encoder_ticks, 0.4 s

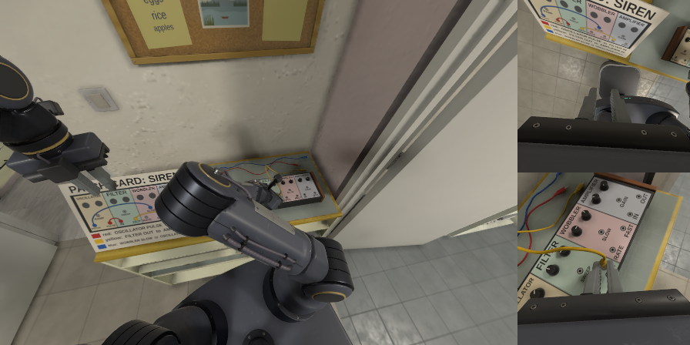R joints -61 66 -59 128 -26 17 117, 379 -262 87, 20 -62 -76, -95 -30 0, 9. L joints -32 4 -11 85 -18 98 19, 374 206 430, 0 0 -100, 0 -100 0, 22. Torso joints 517. Base. Camera 42 -28 745, 58 -25 -77, -39 -92 0
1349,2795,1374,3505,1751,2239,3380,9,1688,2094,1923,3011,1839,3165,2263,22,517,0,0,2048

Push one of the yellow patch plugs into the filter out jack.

1362,2802,1381,3504,1751,2221,3378,0,1688,2095,1923,3010,1839,3166,2263,22,517,0,0,2048
